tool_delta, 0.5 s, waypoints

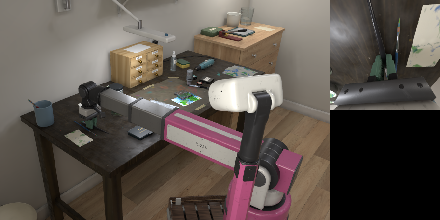R -327 838 1344, 0 100 0, -57 0 -82, 12. Camera 1604, 2 49 87, 100 -3 0

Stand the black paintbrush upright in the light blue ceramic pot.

R462512388487465467488
